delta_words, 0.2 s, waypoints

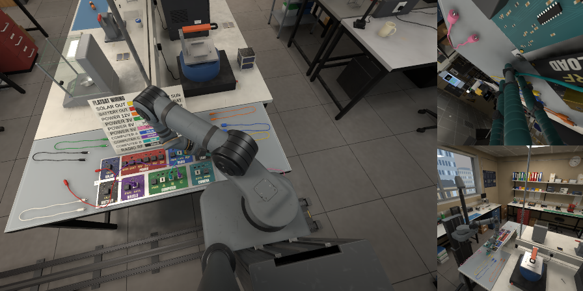R 23 822 405, 78 61 15, -60 79 -12, 33. Base. Camera 1708, 0 89 46, 100 0 0

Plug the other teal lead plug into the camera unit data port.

R down 2 tipaway 0 close 17 B500500500
